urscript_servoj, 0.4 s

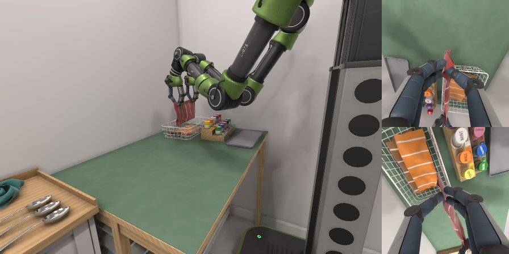R joints -1 24 109 -8 -98 -171, 600 -225 1022, -8 0 -100, -98 21 8, 0, tips 0 -10 146, 12 5 147, -12 6 148. L joints -29 31 97 -16 -96 -157, 589 -31 1022, -8 0 -100, 100 0 -8, 0, tips 0 6 146, 12 -7 148, -12 -7 148. Torso joints 632. Base. Camera 64 759 1127, 48 -84 -25, -87 -48 -4
servoj([-0.0229, 0.4235, 1.8954, -0.1451, -1.7115, -2.9826]) # right
rq_move(255) # right
set_thumb([0.000, -0.010, 0.146]) # right
set_index([0.012, 0.005, 0.147]) # right
set_middle([-0.012, 0.006, 0.148]) # right
servoj([-0.5049, 0.5391, 1.6948, -0.2833, -1.6733, -2.7472]) # left
rq_move(255) # left
set_thumb([0.000, 0.006, 0.146]) # left
set_index([0.012, -0.007, 0.148]) # left
set_middle([-0.012, -0.007, 0.148]) # left
set_torso([0.632])
set_base([0.000, 0.000, 0.0000])

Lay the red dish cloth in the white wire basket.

servoj([-0.0288, 0.4254, 1.8952, -0.1548, -1.7153, -2.9839]) # right
set_thumb([0.000, 0.010, 0.136]) # right
set_index([0.012, -0.009, 0.140]) # right
set_middle([-0.012, -0.011, 0.140]) # right
servoj([-0.5019, 0.5361, 1.7012, -0.2812, -1.6753, -2.7497]) # left
rq_move(254) # left
set_thumb([0.000, -0.014, 0.135]) # left
set_index([0.012, 0.009, 0.140]) # left
set_middle([-0.012, 0.009, 0.140]) # left
set_base([0.029, -0.099, -0.0123])
